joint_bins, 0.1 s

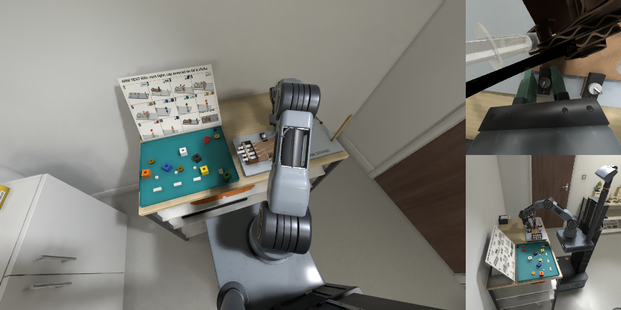R joints 25 51 77 -17 73 148, 483 -259 54, -41 -11 -91, -25 97 -1, 28. Torso joints 466. Base. Camera 8 145 682, 54 -17 -82, -30 -95 0

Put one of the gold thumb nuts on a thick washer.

127 124 127 128 133 126 96 128 128 128 128
